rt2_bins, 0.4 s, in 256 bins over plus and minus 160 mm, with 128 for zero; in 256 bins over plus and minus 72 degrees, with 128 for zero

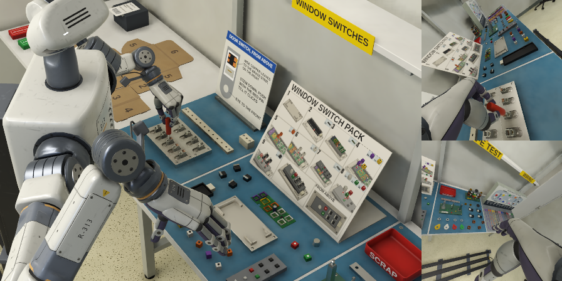R 350 -394 546, 0 0 -100, 100 0 0, 96, tips 15 -12 123, 21 106 124, 4 106 125, -13 107 122, -28 104 102. L 208 512 101, 4 -3 -100, -81 58 -5, 5, tips 16 -32 124, 16 -59 125, 7 -45 63, -11 -43 56, -22 -42 51. Base. Camera 423 -1174 1392, -4 78 -63, 100 5 0

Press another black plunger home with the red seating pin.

0 128 128 128 128 128 128 0 128 128 128 128 128 128 128 128 128 128 128 128 128 128 128 131 129 135 128 128 128 255 128 128 128 128 128 128 128 128 128 128 128 128 128 128 128 128 128 128
